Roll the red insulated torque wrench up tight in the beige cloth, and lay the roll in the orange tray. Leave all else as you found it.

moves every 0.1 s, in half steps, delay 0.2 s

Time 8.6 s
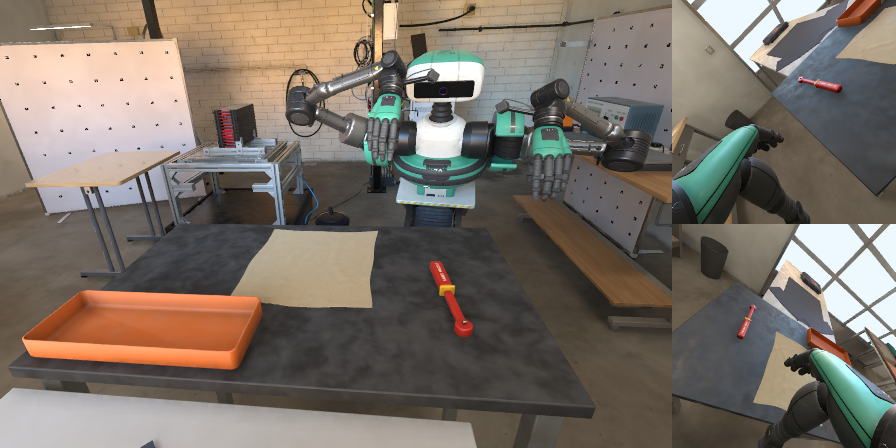C525 R532556479500600500469500405096t515488623i521606624m504606625r487607622l472604602e472535546 L614574452500600500531500595096t515512623i521394624m504394625r488393622l472396602e695566491

hold
R501494503 L501494503
R501480503e501504488 L501480503e496492499
R502464504497500501500e502498482 L501464503499500502500e494480501
R502450504e505488482 L501450503e492470502
R503444507e507480486 L502444504e488468499
R501446503e508474491 L501446503498500499500e489462502
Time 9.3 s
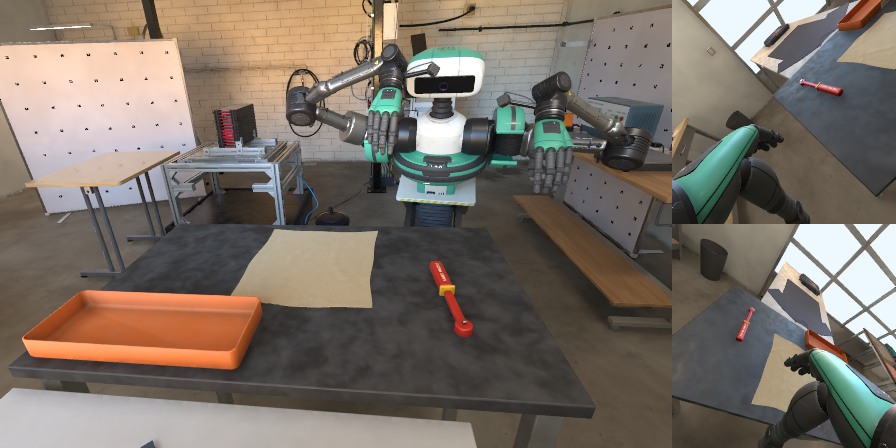C525 R532553480500600500469500405096t515488623i521606624m504606625r487607622l472604602e472535544 L614570452499600500531501595096t515512623i521394624m504394625r488393622l472396602e695564491

R500450500e508468498 L500450500e493458507
R500456500e508466503 L500456500e498456511
R500456500e508468503 L500458500e496458509
R500458500e506470502 L500460500e496460509
R499456497e509468501 L500456500e494458508
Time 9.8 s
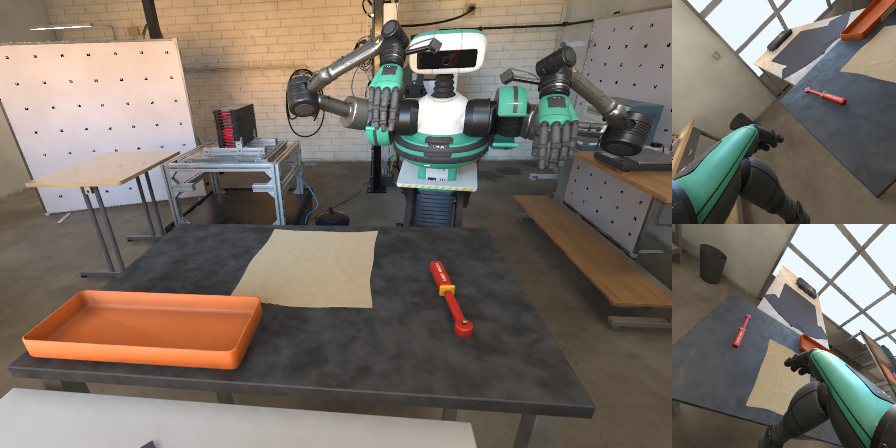C525 R533538481500600499469499405096t515488623i521606624m504606625r487607622l472604602e474527543 L614556453499600498532502595096t515512623i521394624m504394625r488393622l472396602e692555492

R501458498e509468501 L500456500e496460507
R500464500e507474500 L500462500e496466507
R500462500e507476500 L498462499e492468504
R499460497501500498500e508474498 L498462499503500499500e492466504
R499462497e509478497 L500462500e492466504
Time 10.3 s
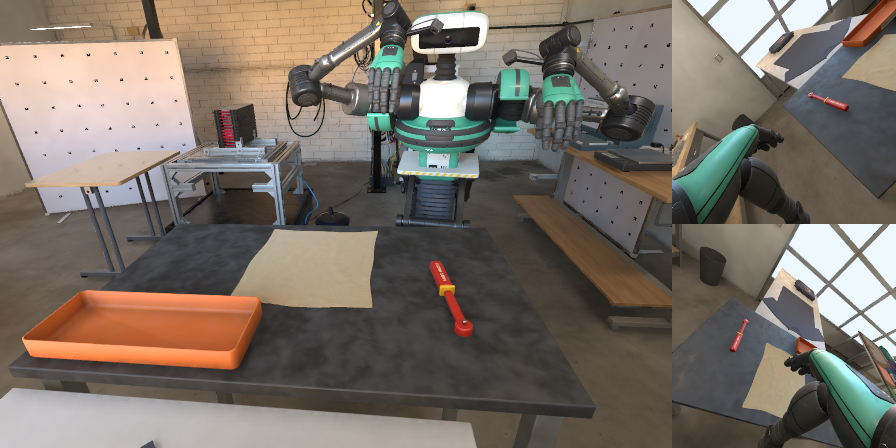C525 R533529480500600499469499405096t515488623i521606624m504606625r487607622l472604602e476520543 L614546453500600498532502595096t515512623i521394624m504394625r488393622l472396602e691545494

R499470497e509484497 L500470500e494470508
R499482497e509496494 L499482497e497482508
R499494497e506508492 L499496497e495496504
R498504499
hold
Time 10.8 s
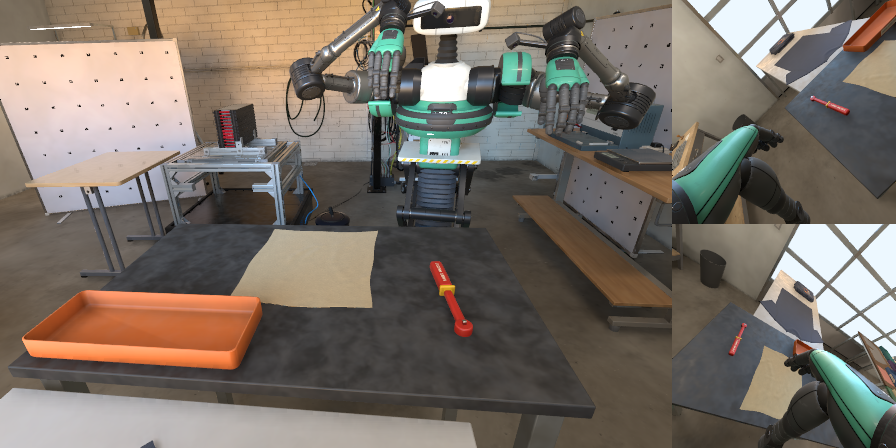C525 R533520480500600500469500405096t515488623i521606624m504606625r487607622l472604602e478515542 L614538452500600500532500595096t515512623i521394624m504394625r488393622l472396602e690537496

hold
hold
hold
B501496501
B504489503
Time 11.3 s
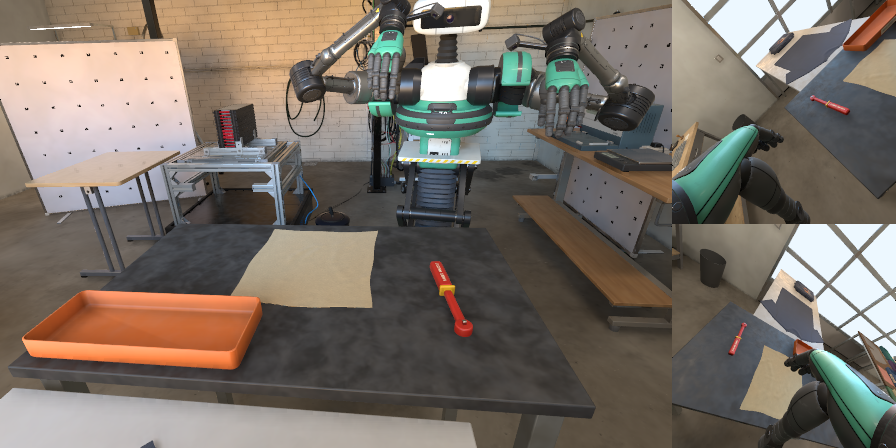C525 R532521479500600500469500405096t515488623i521606624m504606625r487607622l472604602e478517541 L614539452500600500532500595096t515512623i521394624m504394625r488393622l472396602e689538496

B509478506
R493500500501500498500 B513468509
B517458512
B520451514
B523444516
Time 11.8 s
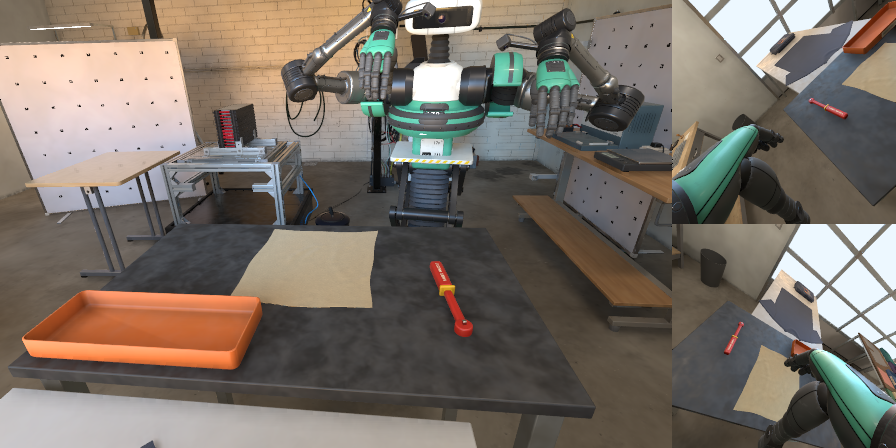C525 R525521478500600500471500404096t515488623i521606624m504606625r487607622l472604602e471517539 L607539452499600500530501595096t515512623i521394624m504394625r488393622l472396602e683538497

B525439518
B527435519
R496500499 B528433519
B529432519
B528433519
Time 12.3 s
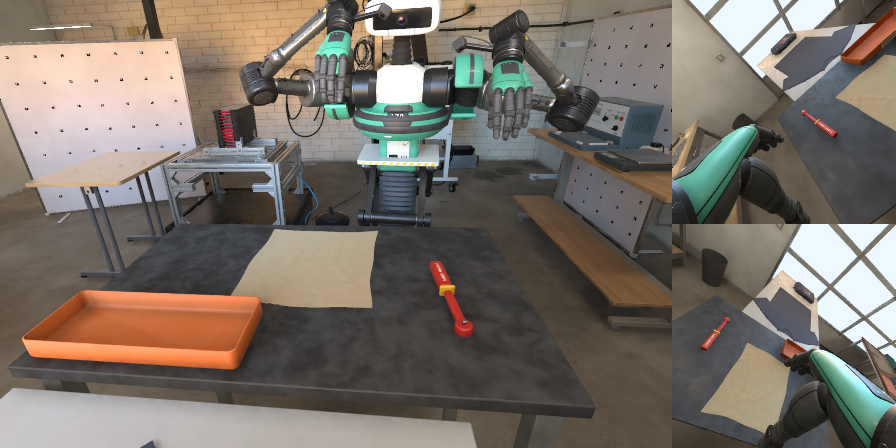C525 R499521471500600500477500403096t515488623i521606624m504606625r487607622l472604602e443516529 L582539450500600499524501597096t515512623i521394624m504394625r488393622l472396602e657538499

B527436519
B525440517
B523446516
B519453513
B515461511
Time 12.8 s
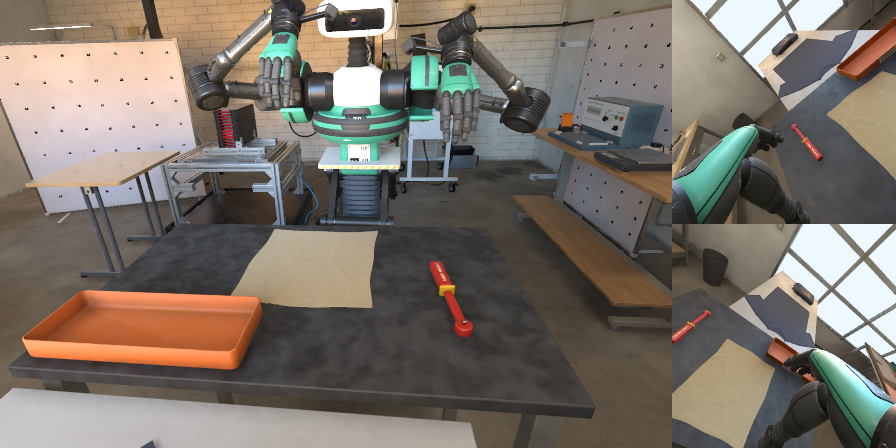C525 R470521461501600500483500401096t515488623i521606624m504606625r487607622l472604602e411517516 L555539446500600500518500598096t515512623i521394624m504394625r488393622l472396602e626538500

B512470508
B508480506
B504490503
hold
hold
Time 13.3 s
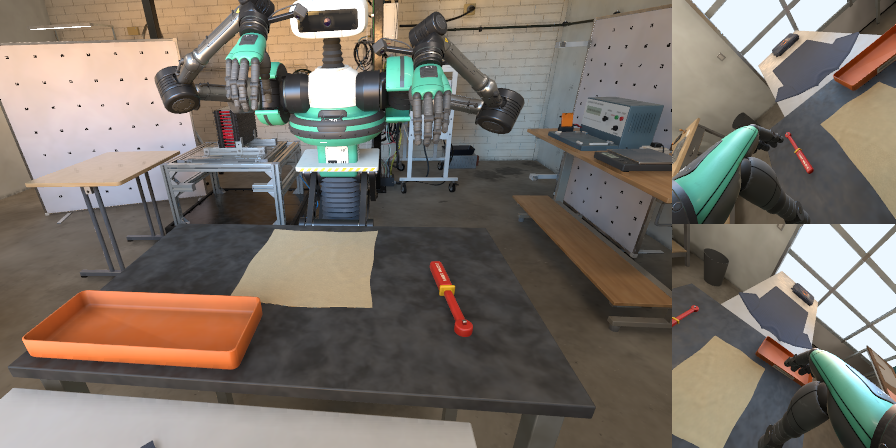C525 R456521456501600500486501401096t515488623i521606624m504606625r487607622l472604602e394517508 L541539443500600500515500599096t515512623i521394624m504394625r488393622l472396602e609538499

hold
hold
hold
hold
hold
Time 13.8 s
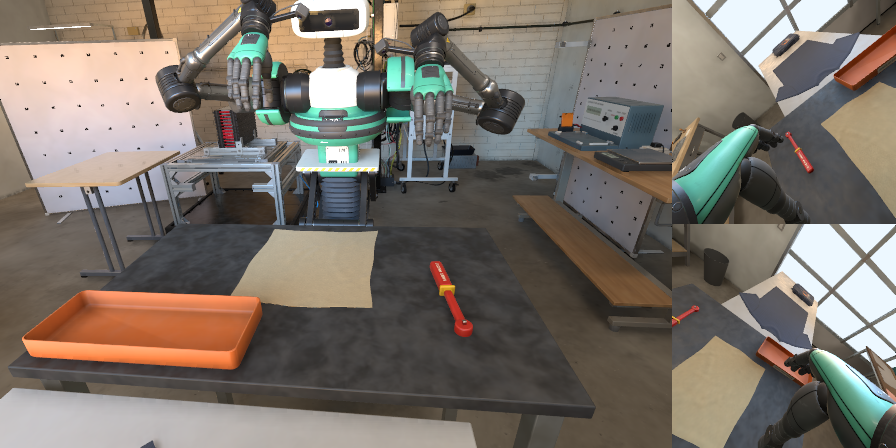C525 R457521456500600500486500401096t515488623i521606624m504606625r487607622l472604602e393516508 L542539444500600499515501599096t515512623i521394624m504394625r488393622l472396602e609538500

hold
R492520494t500504501i500496501m500496500r500496500l500497502e487502513 L506520484500518500500t500496501i500504501m500504500r500505500l500503502
R478542486499498497500t500510501i500490501m500490500r500490500l500493504e467508531 L508542467500536500500t500490501i500510501m500510500r500510500l500507504
R467562478501496496500t500511501i500488501m500488500r500488500l500491504 L511564452500552500500t500489501i500512501m500512500r500512500l500509504
R465570474499496494500t500513500i500488500m500488500r500488500l501491504 L512570443500558500500t500488500i500512500m500512500r500512500l501509504
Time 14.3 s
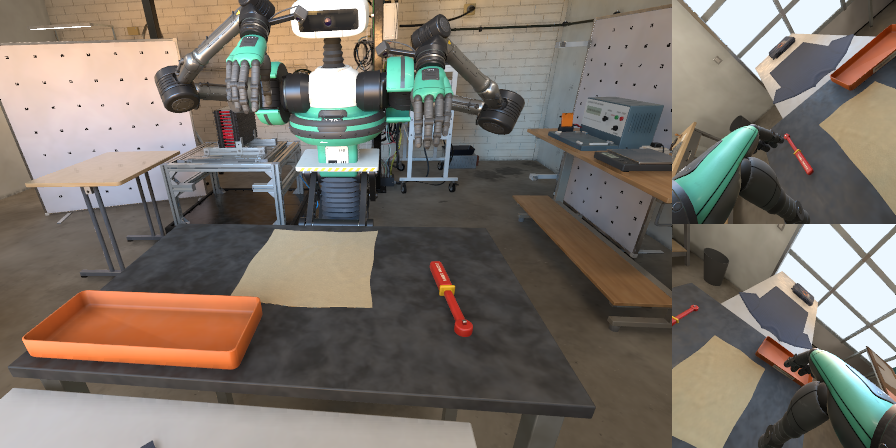C525 R456523456500600500486500401096t515491624i521603625m504604625r488604622l472603603e392517508 L542541442500600500522500598096t515509624i521397625m504396625r488397622l472397603e609539500

R460580470499496494500t500512500i500489500m500488500r500488500l501492503 L514580437500566500500t500496500i500501500m500501500r500506500l500505502
R458586469499494494500t500512500i500489500m500488500r500488500l500491502 L516586433500572500500t500486500i500506500m500503500r500504500l500504502
R454592469499494494500t500504500i500499500m500499500r500494500 L516592433499574502500t500497500i500503500m500504500r500502500
R452594468499494494500t500513500i500495500m500498500r500495500l500494500 L513592434499572502500t500490500i500505500m500504500
R450596467500494493500t500503500m500495500r500497500 L512590438500568500500t500504500i500499500m500502500
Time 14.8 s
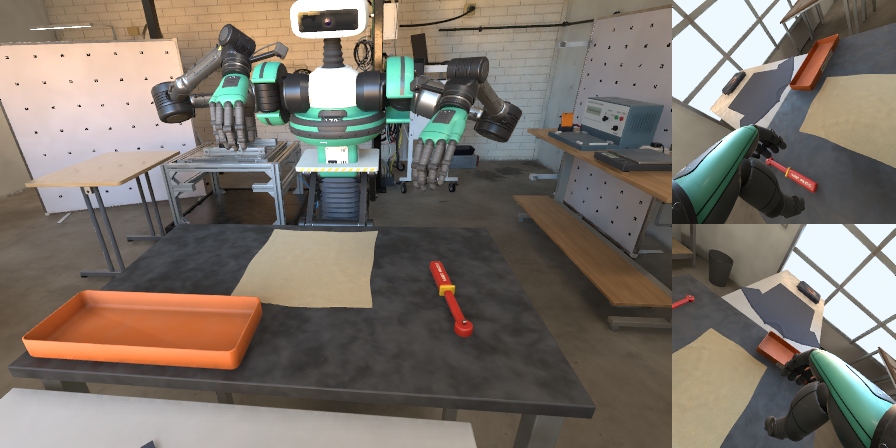C525 R446542449505600500491501400059t515510624i521583626m504584625r488584622l473587609e383526518 L545560427500600500570500572067t515492625i521411626m504408625r488410622l472408608e610545504

R453596466500494493500t500502500m500495500l500497500 L512586443500562500500i500499500m500501500
R455592467499496494500t500500499i500499500m500499500 L511582452500554500500
R458586469499496494500t500499500i500499500m500498500 L509580458498548499500
R460578473499496494500 L509578465498542499500
R465572477498496496500m500498500 L507578468498538499500
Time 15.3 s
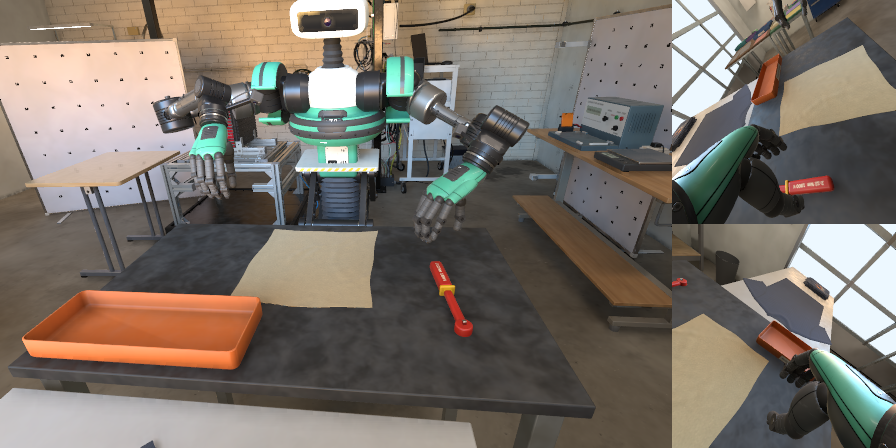C525 R436564441510600501495501400050t515515624i521580626m504581625r488580622l472582609e378535528 L548579413499600501595500530067t515494625i521412626m504411625r488411622l472409609e597552493

R470558480498498496500 L505570474500530500500
R477546484498498496500 L505554479500524500500
R487526491 L505530489500514500500
L502510497498506499500
hold
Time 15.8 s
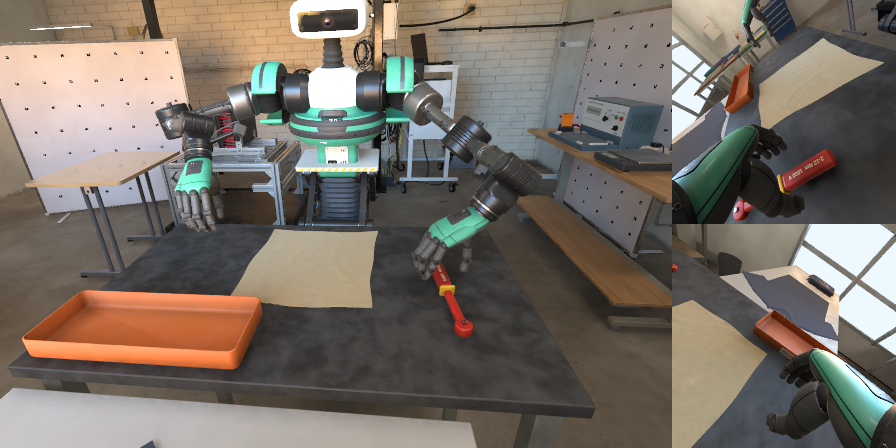C525 R427581435514599500499500400050t515514624i521579626m504579625r488580622l472582609e377540532 L549598404500600501600500499068t515495625i521412626m504411625r488411622l472409609e582552483

hold
hold
hold
L499512497500498500500t500498500i500502500m500503500r500503500l500503500
L499526497t500493500i500507500m500508500r500508500l500508500
L498536499t500489500i500511500m500512500r500512500l500512500
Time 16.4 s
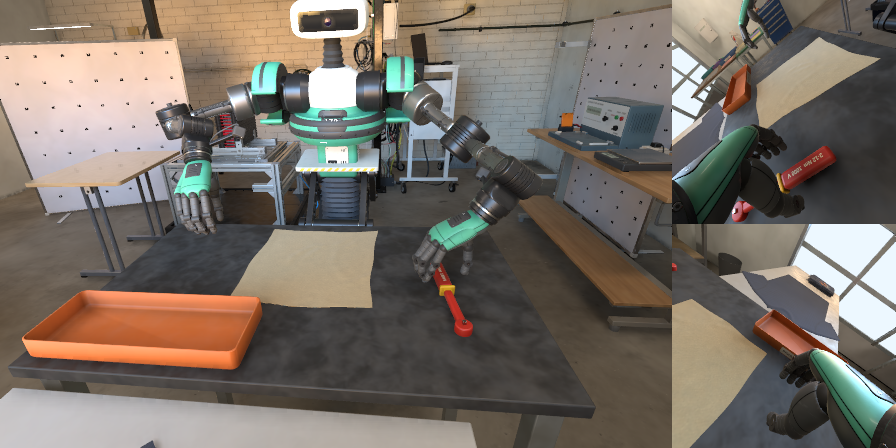C525 R427582435514599500499500400050t515514624i521579626m504579625r488580622l472582609e377540532 L550598404500600500600500498068t515495625i521412626m504411625r488411622l472409609e580552482

L499536502t500489500i500511500m500512500r500512500l500512500
L500524500t500490500i500512500m500512500r500512500l500513500
Lt500490500i500513500m500512500r500512500l500512500
Lt500490500i500513500m500512500r500512500l500511500
Lt500489500i500507500m500505500r500505500l500505500
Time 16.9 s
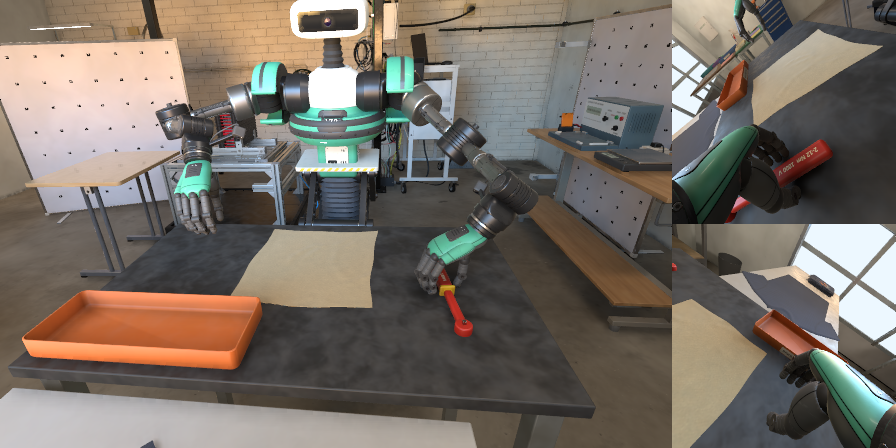C525 R427582435514599500499500400050t515514624i521579626m504579625r488580622l472582609e377540532 L549605404500600500600500499041t515482625i521425626m504427625r488426622l472426609e578553482

Lt500499500i500504500m500502500r500505500l500504500
Lt500490497i500506498m500502499r500503499l500503500
Lt501480493i499511496m500506497r500505498
L499492502500498500500t502472490i499514495m500507497r500505498
L496472502500496500500t502473490i499514495
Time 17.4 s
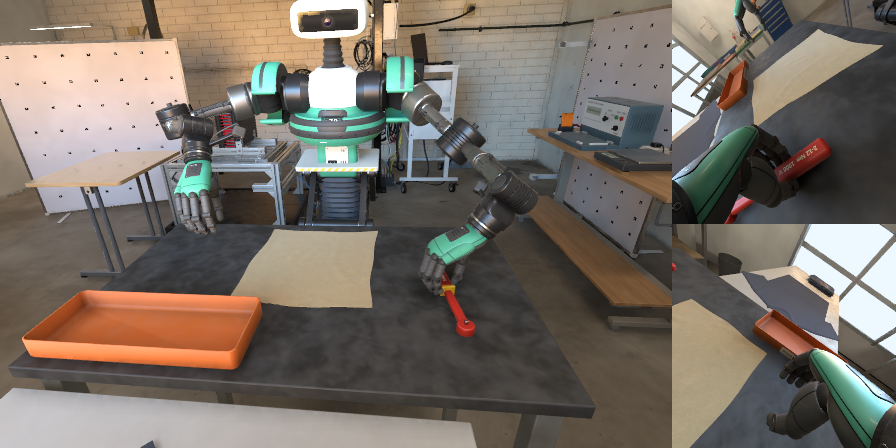C525 R427582435514599500499500400050t515514624i521579626m504579625r488580622l472582609e377540532 L549605404500600500600500499023t516475625i521437626m504436626r487436622l472438609e578553482

L483452503500490500500t502472489i500517494m500509497r501504499l500502500
R499498502 L466442508500484500500t501472490
L436446517498470499500e539516528
L402452528498454499500t500473491i499516495m501508497e542524538
L379464537498442499500t500474491e533528534
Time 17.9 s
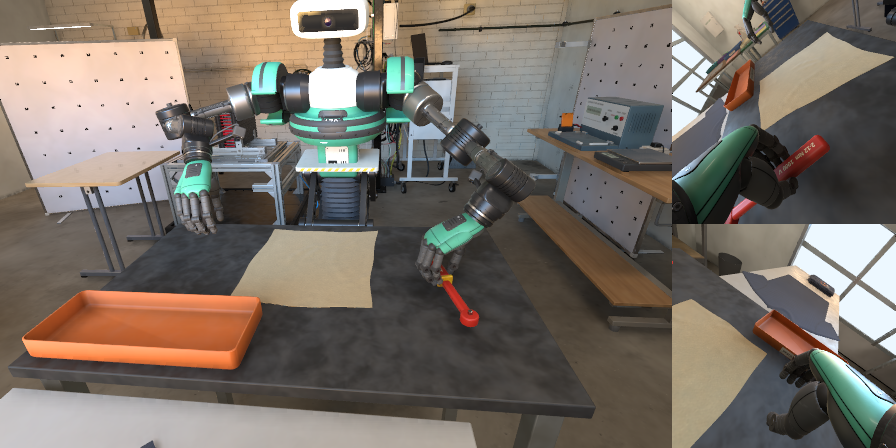C525 R427582435514599500499500400050t515514624i521579626m504579625r488580622l472582609e377540532 L546599405500600500600500505020t517472624i521437625m504438625r487436622l472440609e582554484

L372478540499440502500t500476491i499515495m501507497e515526524
L375490539499440502500t499477492i499514495
L373494538499440502500t499478493
L373498538497440501500i500513496
L376498537497442501500m500506498
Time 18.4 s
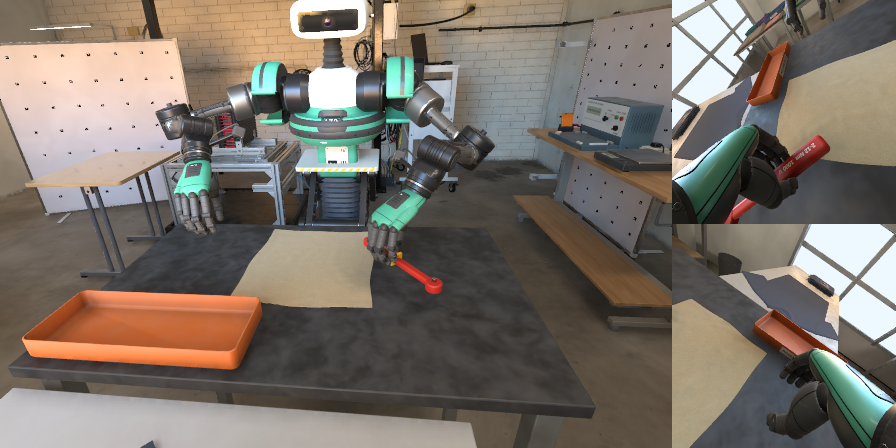C525 R427582435514599500498500400050t515514624i521579626m504579625r488580622l472582609e377540532 L519592414500600500587500548020t516473624i521437626m504438625r488437622l472441609e587560490

L383500537500444500500t499478493
L391498533500446500500
L399504531500452500500t499479493
L409512528497456501500
L420522526498462499500
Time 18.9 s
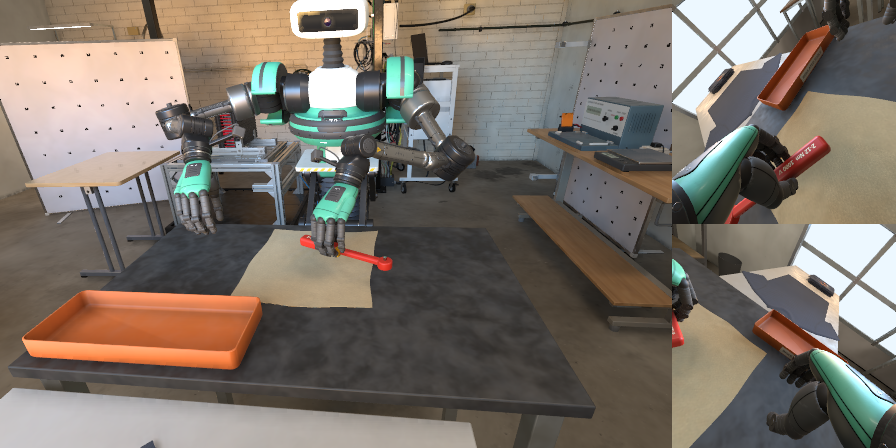C525 R427582435514599500499500400050t515514624i521579626m504579625r488580622l472582609e377540532 L489592423500600500555500584020t516473624i521437626m504437625r488436622l472441609e572566487

L434524523498468499500
L456518516500478500500
L478508507500488500500t499480494i499512496
R502500501
hold
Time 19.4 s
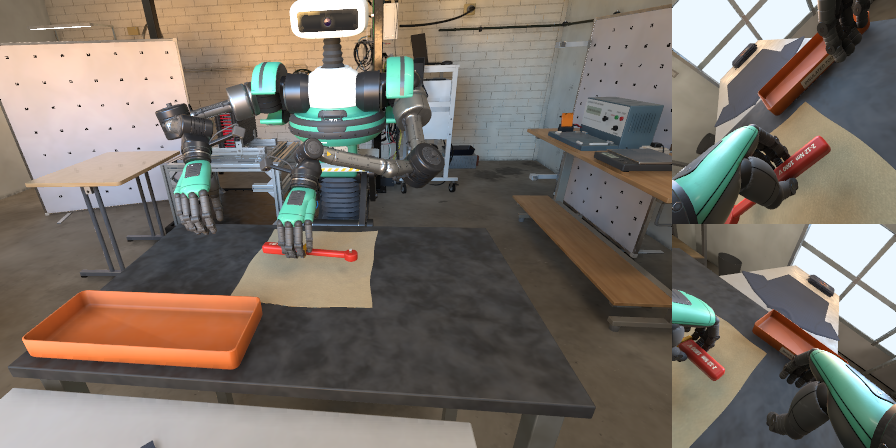C525 R427582435514599500499500400050t515514624i521579626m504579625r488580622l472582609e377540532 L470598429500600500527500596020t516473624i521437626m504438625r488437622l472441609e554569486

L502498501
L501500503
L499514504
L501526506
L502532504
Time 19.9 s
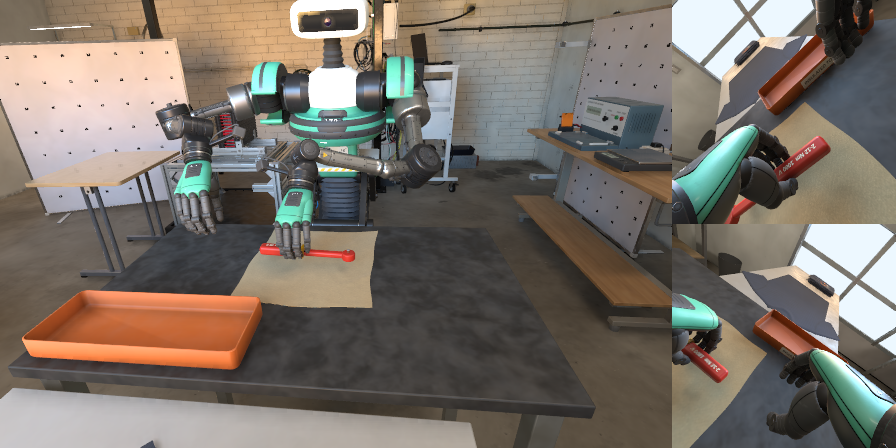C525 R427582435514599500499500400050t515514624i521579626m504579625r488580622l472582609e377540532 L470598429500600500525500597020t516473624i521437626m504438625r488437622l472441609e553570486

L502526501
L502514501
hold
hold
hold
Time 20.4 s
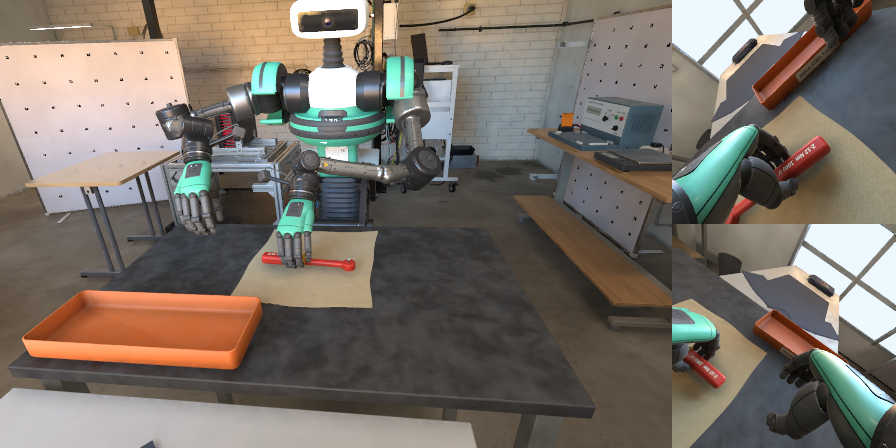C525 R427582435514599500499500400050t515514624i521579626m504579625r488580622l472582609e377540532 L470604430500600500525500597020t516473624i521437626m504438625r488437622l472441609e553572488

hold
R506504494 L500500500t499489498i500506499m500503499r500502499
R513508487501500503500 Lt501500500i500501500m500501500r500501500
R518510481 L499498502t500501500i500499500m500499500r500499500l500499500
R520510477499500504500 L500494500t500501500i500498500m500498500r500498500l500498500
R521514476499500504500 L500490500t500501500i500498500m500497500r500497500l500497500
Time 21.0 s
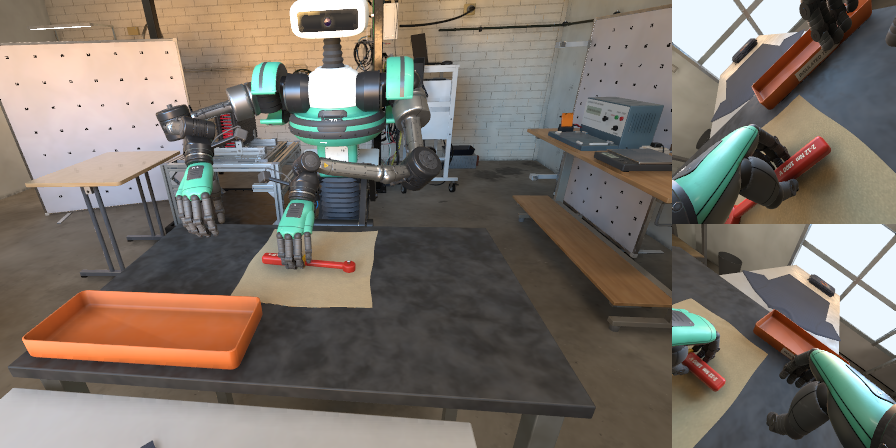C525 R428583434514599500499500400050t515514624i521579626m504579625r488580622l472582609e378541531 L470605430500600500525500597022t516475625i521437626m504437626r488436622l472441609e553572488

R524516475499500504500 L502484501t500502500i500497500m500497500r500496500l500496500
R526516472499500504500 L500468500t499507499i500491499m500491499r500491500l500488500
R527516470499500504500 L501454498t499511499i500487499m500487499r500490500l500485501
R528516468499500504500e526504465 L509462489500502500500t499508500i500489500m500488500r500489500l500487500
R528518468499500504500 L523482477t500503500l501490499
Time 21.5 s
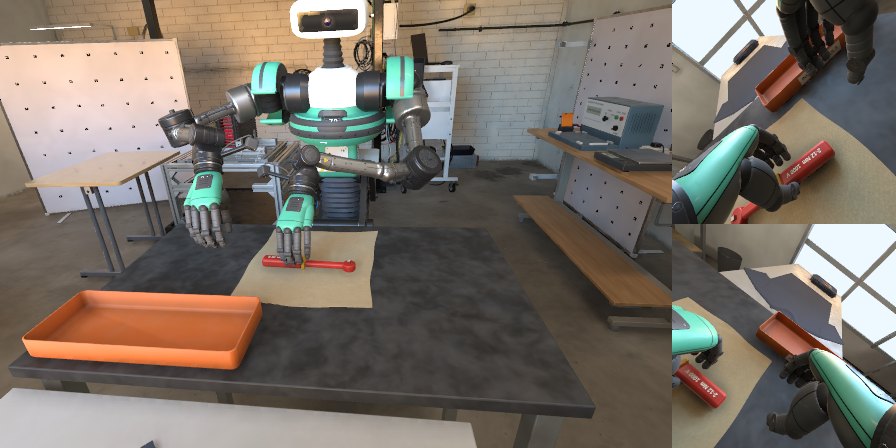C525 R434587427510600500499500400050t515514624i521579626m504579625r488580622l472582609e383544523 L470600430500600500525500597035t516481624i521429625m504430625r488429622l472431609e553571487

R530518467499500504500 L547498452e530486491
R531522468499500504500 L567502432500502500500e540482491
R530522467499502504500 L582502413500504500500l500499500e543480490
R528522468499502504500 L586502411e537480491
R527524470499500504500 L578502420500502500500
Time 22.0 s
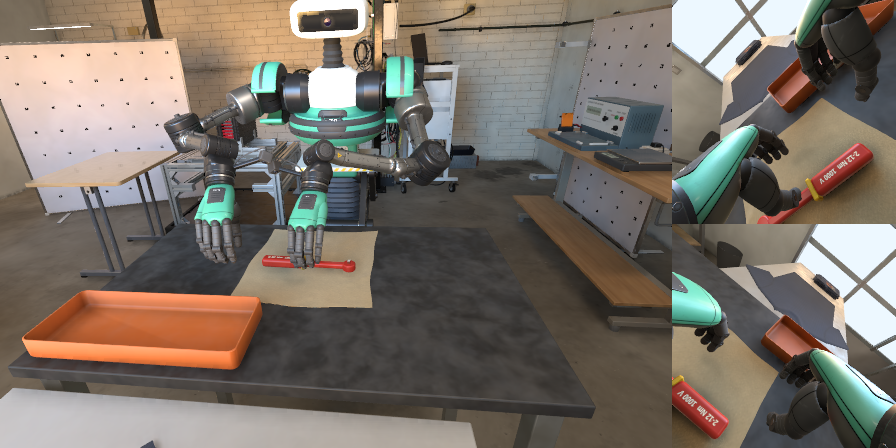C525 R441592418506600500499500400050t515514624i521579626m504579625r488580622l472582609e390546514 L480597419500600500527500596050t515486624i521421626m504420625r488420622l473418609e558567485

R526524472499500504500 L565502433500502500500
R527530470499500504500 L548512450500502500500
R529536471499500504500 L535524463
R526538472499500504500 L524530475
R521532476499500504500 L518532483
